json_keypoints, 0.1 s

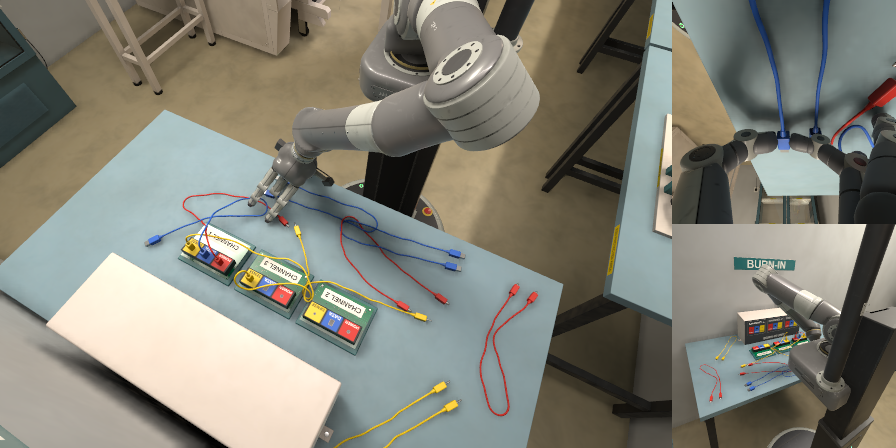R 304 -235 21, -1 -41 -91, 100 -9 3, 12, tips 0 -20 157, 30 115 164, 0 16 159, -30 106 170. Base. Camera 778 136 839, -44 -20 -87, -43 90 1
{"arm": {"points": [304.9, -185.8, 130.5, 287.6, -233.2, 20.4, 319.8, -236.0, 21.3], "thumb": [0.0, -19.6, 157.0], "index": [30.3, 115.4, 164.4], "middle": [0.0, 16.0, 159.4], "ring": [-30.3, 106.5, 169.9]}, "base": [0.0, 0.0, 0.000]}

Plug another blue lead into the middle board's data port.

{"arm": {"points": [305.2, -185.8, 134.4, 293.7, -233.7, 24.5, 313.7, -235.4, 25.0], "thumb": [0.0, -18.2, 156.6], "index": [30.3, 107.5, 169.4], "middle": [0.0, 14.1, 158.4], "ring": [-30.3, 105.4, 170.9]}}
